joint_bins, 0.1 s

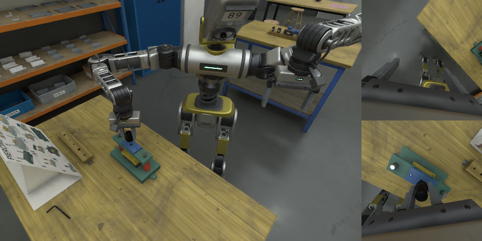R joints 81 69 -79 114 -92 94 -149, 393 -302 166, 0 0 -100, 25 -97 0, 31. L joints -21 133 49 107 133 -94 45, 354 238 389, 0 0 -100, 0 -100 0, 110. Torso joints 476. Base. Camera 916 4 776, -73 -13 -67, -19 98 1

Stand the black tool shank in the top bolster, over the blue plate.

127 128 127 128 127 127 128 48 128 128 128 128 128 128 128 255 128 128 128 128
